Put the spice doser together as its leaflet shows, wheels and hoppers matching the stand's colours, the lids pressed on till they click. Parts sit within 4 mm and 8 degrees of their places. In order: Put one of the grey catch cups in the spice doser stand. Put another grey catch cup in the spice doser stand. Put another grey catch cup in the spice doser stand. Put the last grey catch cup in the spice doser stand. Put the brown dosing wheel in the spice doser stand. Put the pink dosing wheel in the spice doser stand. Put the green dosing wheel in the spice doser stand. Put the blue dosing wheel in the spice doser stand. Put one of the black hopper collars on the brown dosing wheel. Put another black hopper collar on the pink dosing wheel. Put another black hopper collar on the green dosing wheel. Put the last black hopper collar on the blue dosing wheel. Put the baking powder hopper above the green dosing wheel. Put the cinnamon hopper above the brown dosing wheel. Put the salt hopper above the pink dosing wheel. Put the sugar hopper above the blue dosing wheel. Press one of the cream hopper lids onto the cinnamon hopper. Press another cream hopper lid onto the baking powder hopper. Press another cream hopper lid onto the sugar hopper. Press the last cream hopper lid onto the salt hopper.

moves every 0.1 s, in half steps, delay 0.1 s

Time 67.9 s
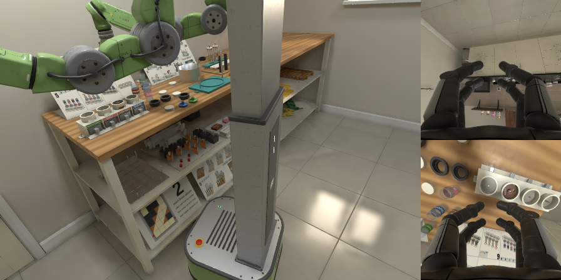C532 R394571526500600500455500411020t518482647i518518647m482518647r482482646e467532516 L396547315538571441584499554027t519521646i518479647m482478647r482521647e432531394

B496457425
B496457425
B495459428
B496464434
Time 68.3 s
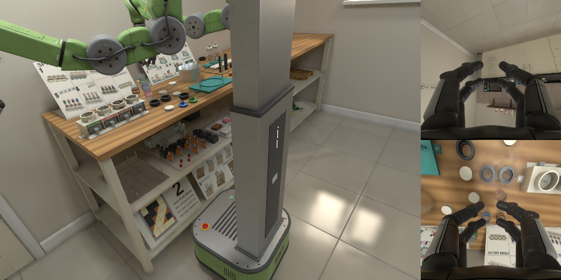C532 R422572565500600499437499422020t518482647i518518647m482518647r482482646e491532538 L380546358525571434593500536027t519521646i518479647m482478647r482521647e430531425

B497470445
B498477459
B499485475
Rm500501500 B500493488
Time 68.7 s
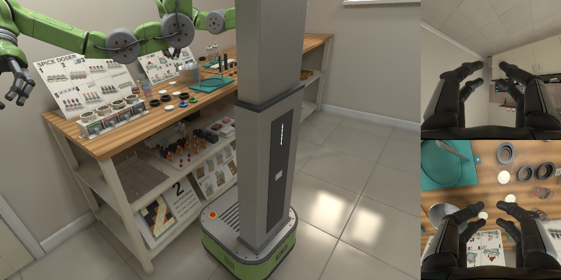C532 R448571588499600499426499433020t518482647i518518647m482518647r482482646e511532551 L374545391514571431598500520027t519521646i518479647m482478647r482521647e433531449

B501494488
B503489477
B504480461
B505472447
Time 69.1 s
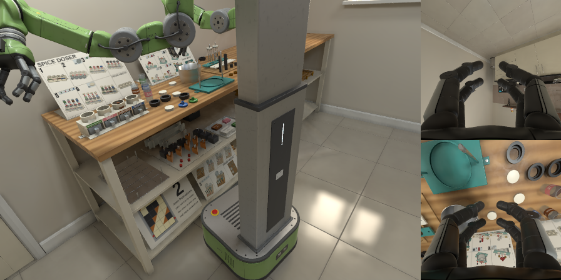C532 R454571593500600500423500437020t518482647i518518647m482518647r482482646e517532554 L371547399511571431599499515027t519521646i518479647m482478647r482521647e435531457

B505465435
B506460428
B506458424
B505459424
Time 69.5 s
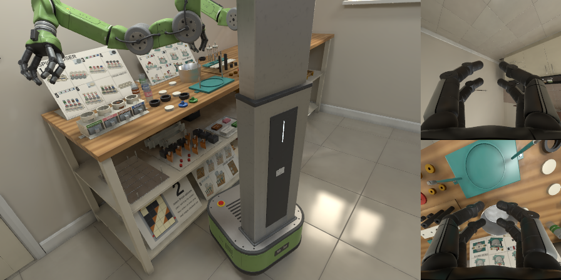C532 R485572616500600500413500451020t518482647i518518647m482518647r482482646e540532566 L369546440499571430600500498027t519521646i518479647m482478647r482521647e442532484

B505462427
B504466435
B504471445
B503478458
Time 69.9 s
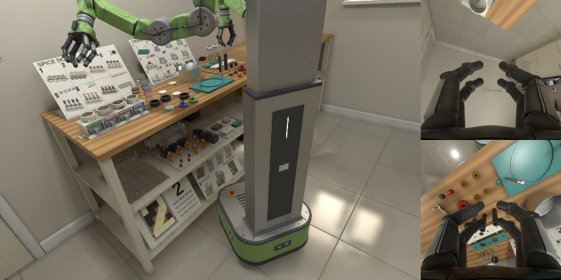C532 R525571634500600500405500470020t518482647i518518647m482518647r482482646e568532573 L376546485485571431598500478027t519521646i518479647m482478647r482521647e455531513

B503486473
B502494487
B504496489
B509493479
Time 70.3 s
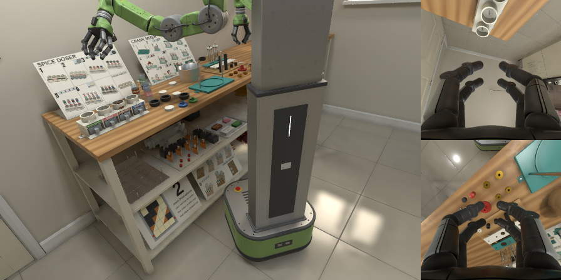C532 R544571639499600500402499478020t518482647i518518647m482518647r482482646e580532575 L382545504478571433595500469027t519521646i518479647m482478647r482521647e462531525

B516487462
B522481447
B527476436
B530473429
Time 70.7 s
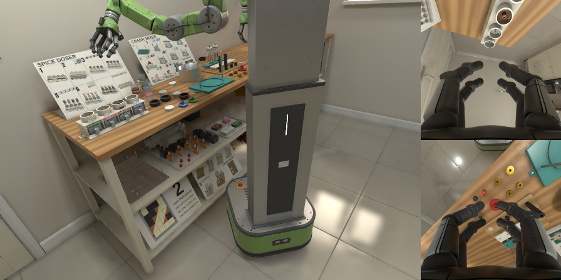C532 R558571645500600500401501488020t518482647i518518647m482518647r482482646e590532580 L383547525473572436592499460027t519521646i518479647m482478647r482521647e469531541

B531472424
B530472424
B528474428
B526477436
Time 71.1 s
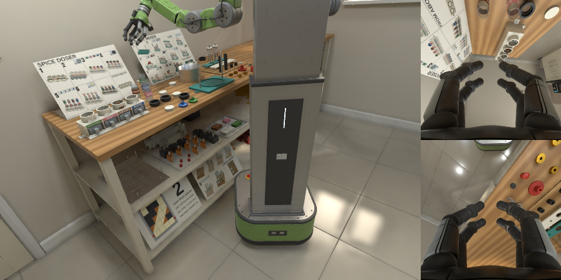C532 R599572659499600500400499509020t518482647i518518647m482518647r482482646e615532586 L403546578459571442582500442027t519521646i518479647m482478647r482521647e487531573

B522481447
B516485461
B509491476
B505497488
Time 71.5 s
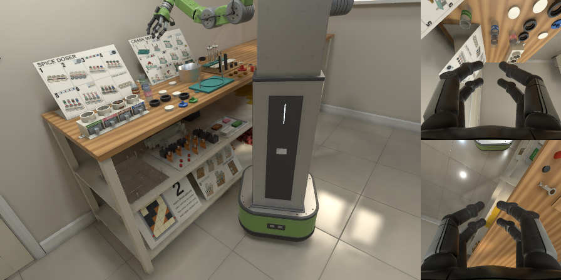C532 R628572661499600500403499524020t518482647i518518647m482518647r482482646e633532587 L423546611451571449572500430027t519521646i518479647m482478647r482521647e505531594

B507501488
B515502475
B524502458
B533502444
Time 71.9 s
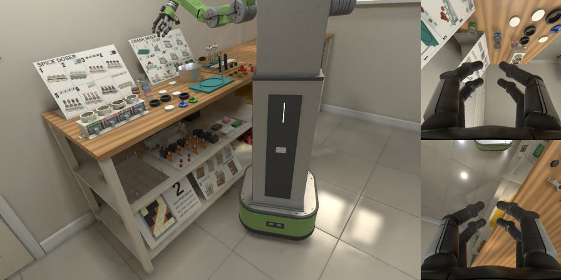C532 R635570660500600501404500529020t518482647i518518647m482518647r482482646e637532588 L427546620449572452568500427027t519521646i518479647m482478647r482521647e510531601

B539502434
B543501427
B544501424
B544501425
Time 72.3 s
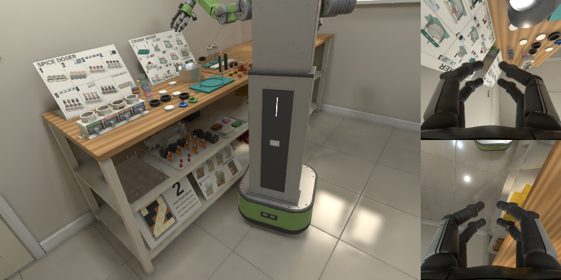C532 R661572665500600500411500545020t518482647i518518647m482518647r482482646e650532592 L450546664441571462554500416027t519521646i518479647m482478647r482521647e527531628

B541501429
B535501438
B528502449
B521502463
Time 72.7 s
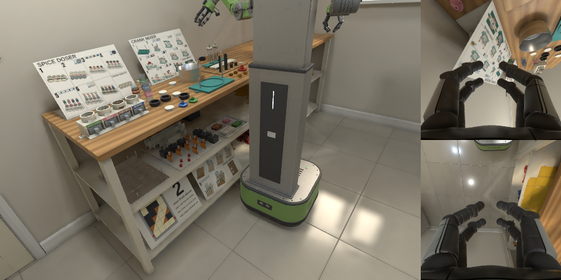C532 R691571663500600500422500562020t518482647i518518647m482518647r482482646e665532593 L484546703435571474536499407027t519521646i518479647m482478647r482521647e552531653

B512501479
hold
hold
hold
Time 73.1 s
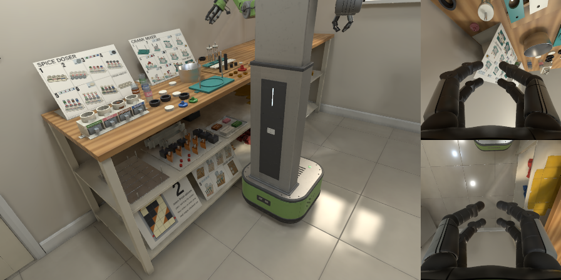C532 R702572661499600500426500568020t518482647i518518647m482518647r482482646e670532593 L498546716433571479530499404027t519521646i518479647m482478647r482521647e562532661

hold
hold
hold
hold
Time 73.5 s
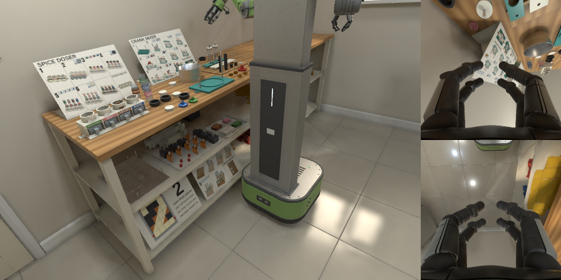C532 R700571660500600500426500567020t518482647i518518647m482518647r482482646e670532594 L497546715433571479530500404027t519521646i518479647m482478647r482521647e562531661

hold
hold
hold
hold
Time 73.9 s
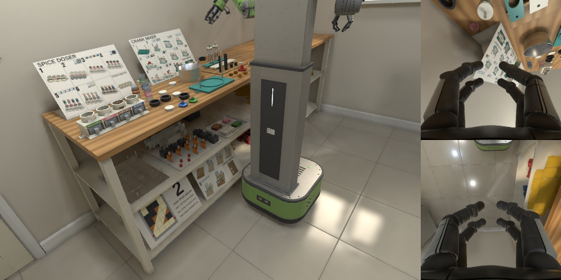C532 R701571661500600500426500567020t518482647i518518647m482518647r482482646e670532593 L497546716433571479530500404027t519521646i518479647m482478647r482521647e562531661

R501508497e502508503 L502506499e501508502
R502522499e502522503 L502520499e501522502
R502538499e501538502 L502536499e501538502
R501548497e501548502 L501548497e500546500
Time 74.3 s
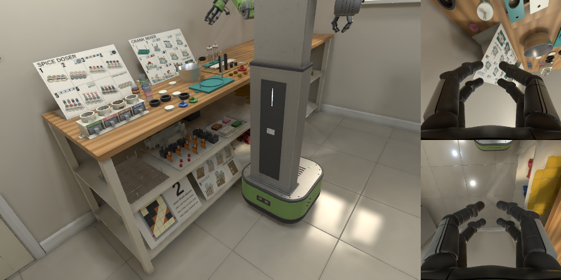C532 R701573661500600500426500567020t518482647i518518647m482518647r482482646e670534594 L497548716433571479530500404027t519521646i518479647m482478647r482521647e562533661

R500558496e500554500 L500558496e502552499
R500554496e500554500 L499556494e502552499
R501548497e501550502 L500548496e500550500
R501544497e501546502 L501544497e499548503
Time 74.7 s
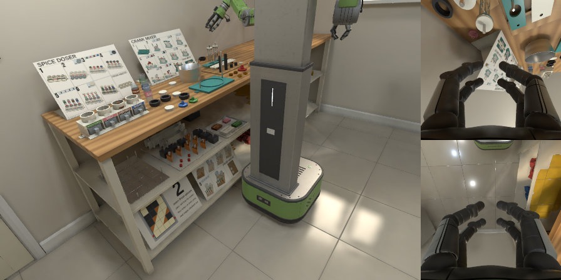C532 R701585661500600500426500567020t518482647i518518647m482518647r482482646e670545593 L497560715433571479530499404027t519521646i518479647m482478647r482521647e562544661

R501546497e501548502 L501544497e499548503
R499546498e501548502 L501546497e501548502
R499544498e501546502 L501544497e501546502
R500534496e501538502 L500534496e499540503
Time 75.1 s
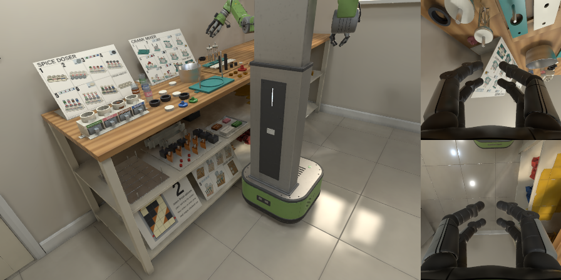C532 R701594661500600500426500567020t518482647i518518647m482518647r482482646e670554593 L497569716433571479530500404027t519521646i518479647m482478647r482521647e562554661

R500520496e501526502 L500518496e499528505
hold
hold
hold
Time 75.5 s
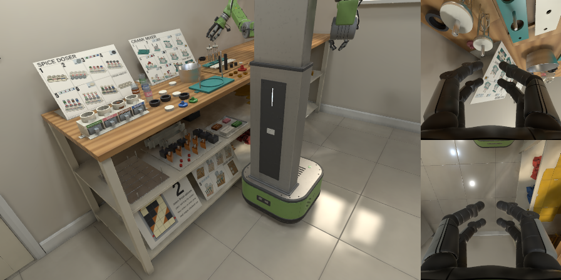C532 R701599661500600500426500567020t518482647i518518647m482518647r482482646e670560594 L497574715433571479530500404027t519521646i518479647m482478647r482521647e562560661

hold
hold
L478504502
L454506504
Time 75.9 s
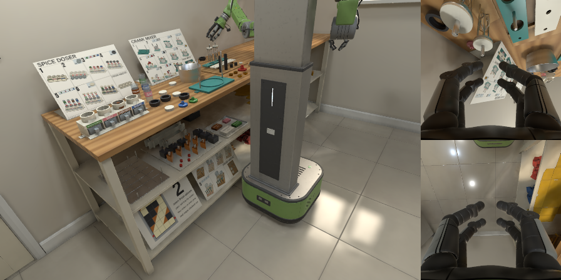C532 R701599661500600500426500567020t518482647i518518647m482518647r482482646e670560594 L497574716433571479530500404027t519521646i518479647m482478647r482521647e562559661

L424510508
L401514513
L381520515501500502500
L371528519
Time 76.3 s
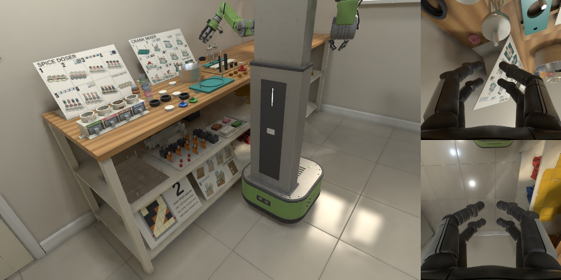C532 R701599661500600500426500567020t518482647i518518647m482518647r482482646e670560594 L480577718433571478530499405027t519521646i518479647m482478647r482521647e555558665

L376546518
L388566516
L419580509
L451584504
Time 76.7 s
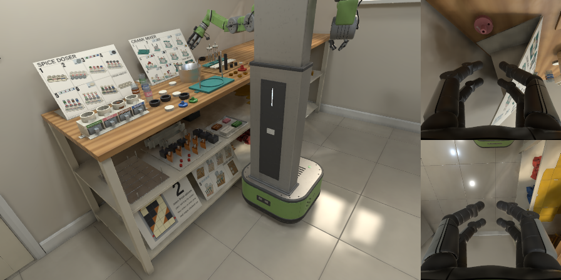C532 R701599661500600500426500567020t518482647i518518647m482518647r482482646e670560593 L456588722433571477531499405027t519521646i518479647m482478647r482521647e541552671

L479572501
L493554500
L499528498503500501500
L500510496
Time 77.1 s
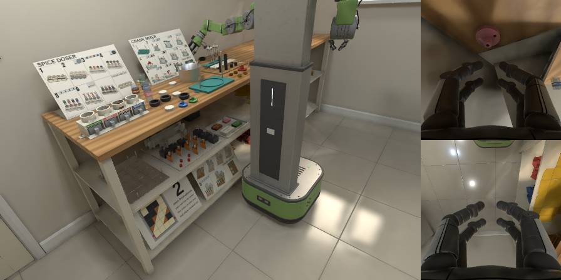C532 R701599661500600500426500567020t518482647i518518647m482518647r482482646e671560593 L452602723433571478530499405027t519521646i518479647m482478647r482521647e538552672

hold
hold
hold
hold
hold
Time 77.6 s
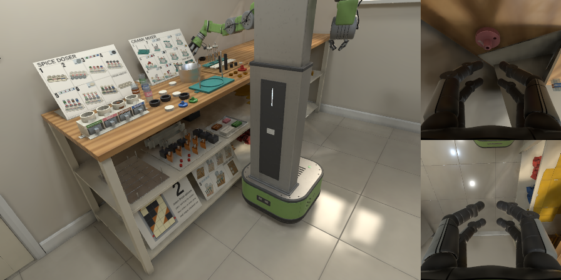C532 R701599661500600500426500567020t518482647i518518647m482518647r482482646e670560593 L452602722433571478531500405027t519521646i518479647m482478647r482521647e537552672

L502496496
hold
hold
L501500497
hold
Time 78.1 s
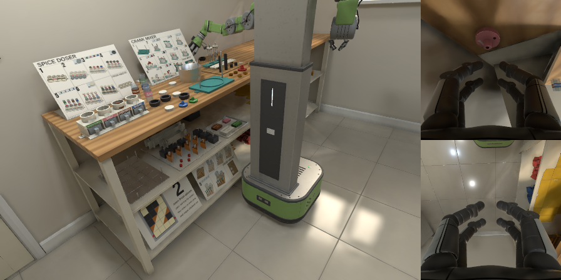C532 R701599661500600500426500567020t518482647i518518647m482518647r482482646e670560594 L452602722433571478531500405027t519521646i518479647m482478647r482521647e538553672

L500500500
L499500505
L498506508
L500516507
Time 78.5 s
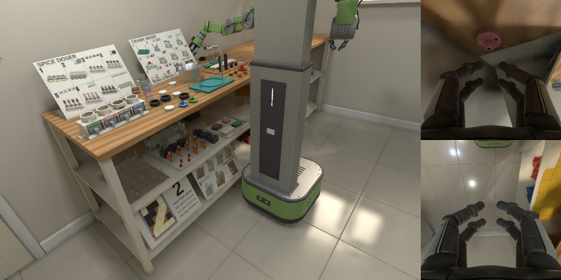C532 R701599661500600500426500567020t518482647i518518647m482518647r482482646e670560594 L452603724433571478531500405027t519521646i518479647m482478647r482521647e537552673

L501528502
L500532500
L501532497
L501524497
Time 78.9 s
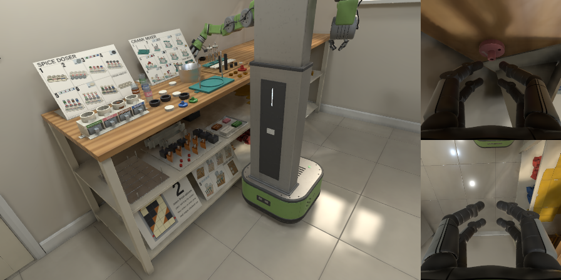C532 R701599661500600500426500567020t518482647i518518647m482518647r482482646e670560594 L451609725433571478531500405027t519521646i518479647m482478647r482521647e536550675

L502516496500500500500
hold
hold
hold
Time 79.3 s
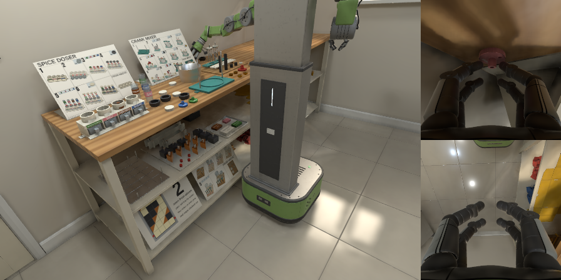C532 R701599661500600500426500567020t518482647i518518647m482518647r482482646e670560593 L452612725433571478531500405027t519521646i518479647m482478647r482521647e536550676

Rt500497500i500504500m500503500r500496500 Lt500496501i500505500m500506500r500495500
Lt500490501
Li500505500m500506499r500495500
Ri500501500 Li500506500m500506500r500495500
Li500505500m500505500r500495500
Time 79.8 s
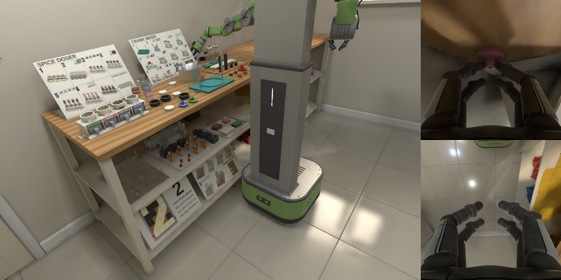C532 R701599661500600500426500567027t518479647i518522647m482521647r482479646e670560593 L452612725433571478531500405013t519513647i518483647m482484647r482516647e536550676

Lt500497499i500503499m500503499r500498499
Lt500492497i500508497m500507497r500494497
Lt500489495i500512494m500510494r500490495
L500486496t500491496m500508496
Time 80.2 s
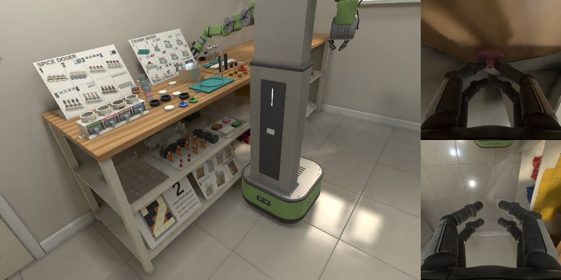C532 R701599661500600500426500567027t518479647i518522647m482521647r482478646e670560593 L452612725433571478531500405010t519511647i518485647m482490645r482511645e536550676

R498496497 L502464496t500490496i500513495m500506498r500493498
R497496495 L505432497500502500500t500489496i500515494m500506498r500494498
R496494493 L513406499m500507497r500493497
R495494491 L530388503500506500500m500506497r500494497
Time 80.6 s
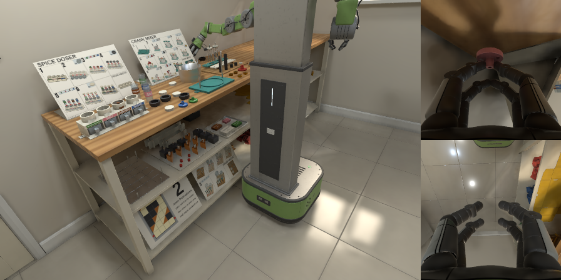C532 R700599661500600500426500567027t518479647i518522647m482521647r482478646e670560593 L452603725433571479530500405009t519510647i518485646m482494643r482506644e537551674

R495494491 L553380508500514500500t500491496i500512496m500504499r500496499
R493494492 L580390513501524497500t500493497i500510497m500501500r500499500
R493492492 L606412518500534496500t500494497i500508497m500499500r500501500
R493492492 L626442523499544494500t500496498i500507498m500498501r500502501
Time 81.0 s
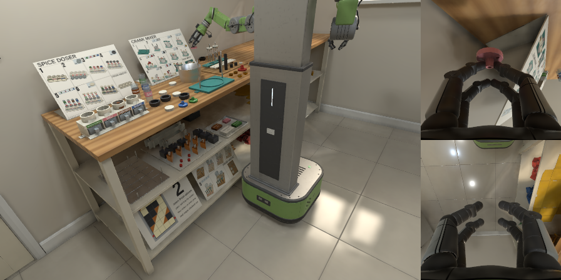C532 R699598659500600500426500567027t518479647i518522647m482521647r482478646e670560592 L464581728431572488517501402009t519510647i518485647m482494644r482507644e544552670

R493492492 L635470524499552494500i500506498m500497501r500503501e567546460
R493494492 L638490525499560494500i500507498m500499500r500501500
R493492492 L641504521498566492500t500494497i500509497m500501499r500499499
R493492492 L641510514498570492500t500493498i500510497m500503499r500497499
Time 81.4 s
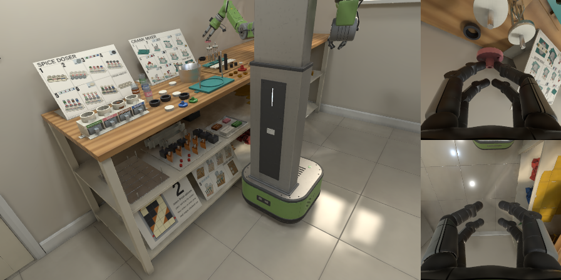C532 R698596659500600500426500567027t518479647i518522647m482521647r482478646e669559591 L492575734434574514479500402010t519511647i518485647m482492644r482509644e557561662

R493492492 L641514506495574491500t500491496i500512495m500505498r500495498
R492494491 L640516500495576491500t500489496i500515494m500507497r500493497
R493492492 L640518493493578492500t500491496i500513495m500505498r500495498
R491492493 L640522484493580492500t500492497i500511496m500502499r500498499
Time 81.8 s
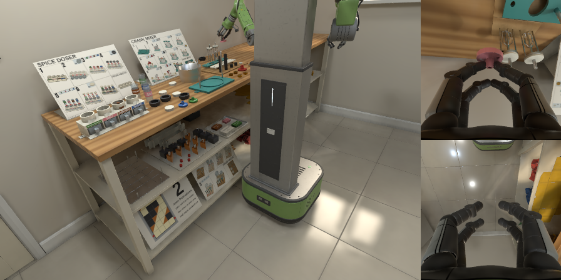C532 R696595657500600500426500567027t518479647i518522647m482521647r482478646e668558591 L521578736453578542433500425009t519510647i518485646m482494643r482507643e567569648

R491492493 L638524478491580493500t500494497i500509497m500501500r500499500
R493494492 L636524470491580493500i500508497m500500501r500501500
R493494492 L635526464491580496500t500495498m500499501r500501501
R493494492 L635528461491578496500i500507497
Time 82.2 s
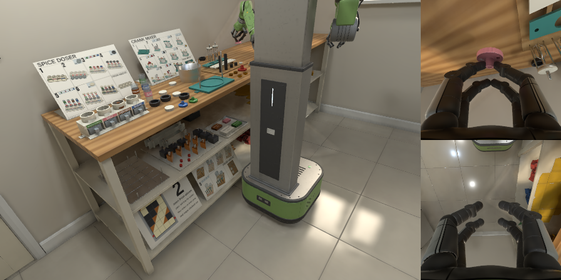C532 R695594656500600500426500567027t518479647i518522647m482521647r482478646e667558590 L549583732483581555404499471009t519510647i518485647m482493644r482508644e573573635

R493492492 L634530459492576498500t500494498i500509497m500501499r500499500e513514464
R493492492 L635530461492572498500i500508497
R493492492 L636530466492570498500i500507498m500500499r500500499
R493492492 L639530471493566500500t500495498m500499500r500501500
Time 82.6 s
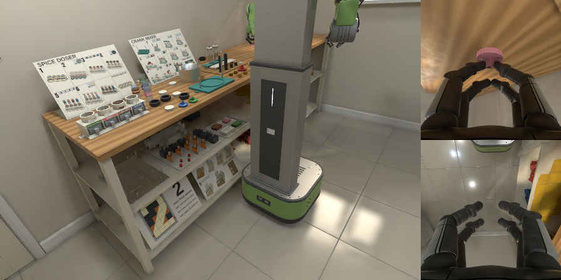C532 R694593655500600500426500567027t518479647i518522647m482521647r482478646e666557589 L577589725511584552402499522010t519511647i518485646m482493644r482508644e576576626

R493494492 L639532475493560500500i500506498
R493494492 L631530482494552501500i500508497r500499500
R494494494 L616526491496542500500t500493498i500509497m500501500
R494494494 L594520497497530499500t500493497r500498499
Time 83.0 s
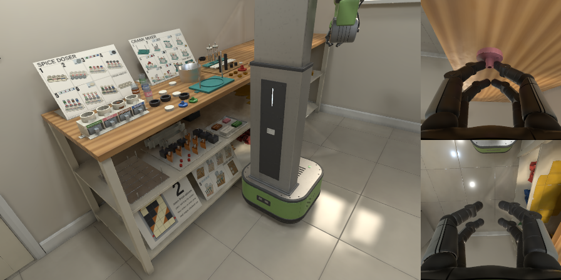C532 R692591654500600500426500567027t518479647i518522647m482521647r482478646e665556587 L604595720528587541418499558010t519511647i518485647m482492644r482508644e578576626

L571514502497520499500m500502500
L545508501499512498500t500495497i500507497m500500501r500501500
L522504498t500496498i500506498m500498501r500502501
Lr500502501
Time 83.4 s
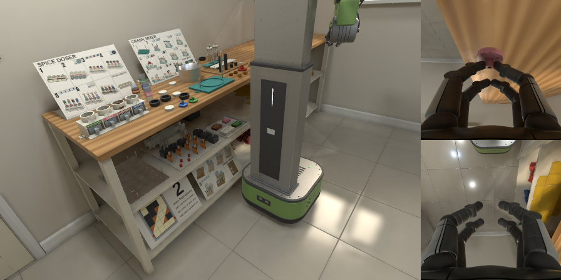C532 R692591654500600500426500567027t518479647i518522647m482521647r482478646e665556587 L617598721533587536426500567010t519510647i518485647m482493645r482508644e580576630

Lt500494498i500509497m500501499r500499500
Lt500492497i500512496m500504498r500496498
L499498498m500505498r500495498
Li500511496
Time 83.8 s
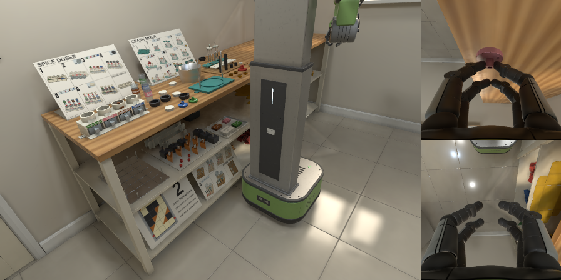C532 R692591654500600500426500567027t518479647i518522647m482521647r482478646e665556587 L618598721533587536426500567009t519510647i518485646m482493644r482507644e581576630

L497498499t500493497m500502499r500498499
Li500509497m500501500r500499500
Lt500494498i500508497m500500499r500500501
Lm500499500
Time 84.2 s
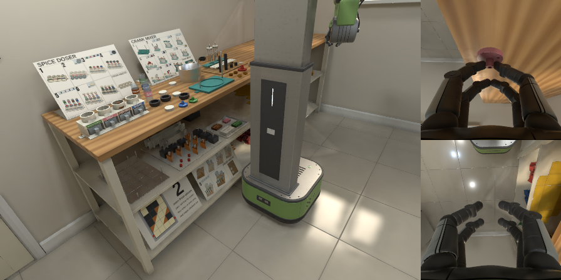C532 R692591654500600500426500567027t518479647i518522647m482521647r482478646e665556587 L617598721533587536426500567009t519510647i518485647m482493644r482507644e580576630

Li500508498
R498498497 Lt500495498i500506498m500499501r500501500
R498490497e500492500 L501490497t500496498i500505498m500498501r500502500e502492503
R501476497e501478502 L501476497t500497499i500505499m500497502r500503501e502478503
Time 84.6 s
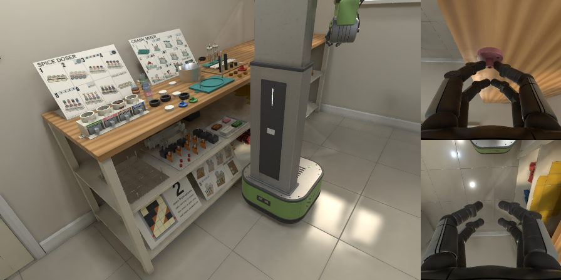C532 R692591654500600500426500567027t518479647i518522647m482521647r482478646e665556587 L617598721533587536426500567010t519510647i518485647m482492644r482508645e580576630

R501460497e501462502 L501460497i500504499m500497501r500503501e502462503
R501448497e501452502 L499448498t500496498i500506498m500499500r500501500e502452503
R498442497e501446502 L499442498e501448506
R499444498e501448502 L499444498i500505498r500501500e500448504
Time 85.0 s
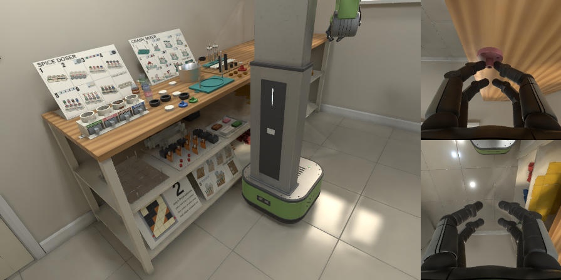C532 R692582654500600500426500567027t518479647i518522647m482521647r482478646e665549587 L617590721533587536426500567010t519511647i518484647m482490645r482510645e581570631

R501450497e501450502 L501448497t500495498i500507497m500502499r500498499e501450502
R501450497e501450502 L501450497t500492497i500511496m500505498r500495498e501450502
R501450497e500452500 L501450497t500490496i500515494m500509496r500491496e501452502
R498452497e500454500 L498452497t500489495i500516494m500509496r500491496e501454502
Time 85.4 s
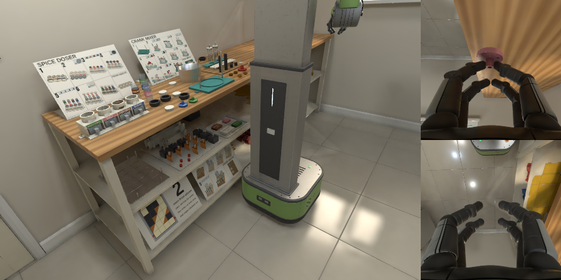C532 R692572654500600500426500567027t518479647i518522647m482521647r482478646e665538587 L618579721533587536426500567009t519510647i518485646m482493644r482508644e581559631

R500456496e500456500 L498454497t500490496i500515495m500506498r500494498e501456502
R500460496e500460500 L500460496t500491496i500513495m500504498r500496498e500456500
R501470497e501470502 L501470497t500492497i500512496m500503499r500497499e499462498
Lt500493497i500511496m500502499r500498499
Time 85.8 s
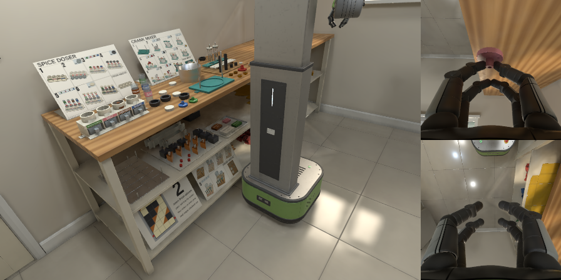C532 R692563654500600500426500567027t518479647i518522647m482521647r482478646e665529587 L617571721533587536426500567009t519510647i518485647m482494644r482507644e581550631

Li500510497m500501500r500499500
Lt500494498i500509497m500500501r500500501
Li500508497m500499500r500501500
Lt500495498i500507497m500499500r500501500
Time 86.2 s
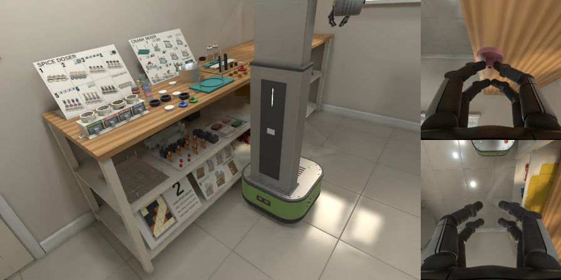C532 R692562654500600500426500567027t518479647i518522647m482521647r482478646e665527587 L617570721533587536426500567010t519510647i518485647m482493644r482508645e581548631

Lt500496498i500506498m500498500r500502500 B500500501
Li500505498m500497501r500503501 B495500508
Lm500499501r500501501 B486499521
Lt500493497i500510496m500503499r500497499 B476499536
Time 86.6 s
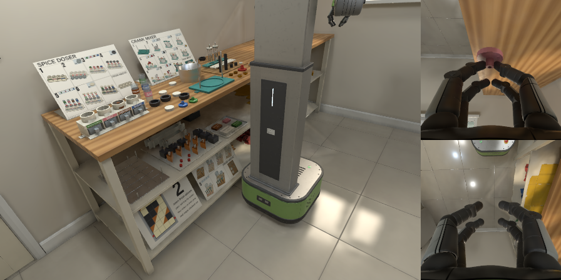C532 R690563655499600500425500566027t518479647i518522647m482521647r482478646e665527587 L615570721532587536425500566010t519511647i518485647m482491645r482510645e580548630

Lt500491496i500514495m500507497r500493497 B467498550
Lm500507497 B459497562
Li500513495m500504498 B453496571
Lt500492497i500512496m500503499r500497499 B450496576
